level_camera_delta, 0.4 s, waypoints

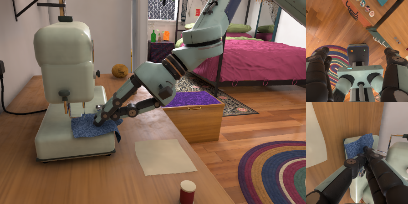R -85 243 496, -72 68 -14, -67 -74 -10, 0, tips 0 25 174, 15 27 192, -15 27 192. L 438 -52 -67, 0 100 0, -87 0 50, 152, tips 0 92 177, 15 -91 178, -15 -91 178. Camera 320, 1 36 93, 100 -4 0

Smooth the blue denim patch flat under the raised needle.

R490503498500500499500t500522485i500484497m500471493 L499500500500500500500
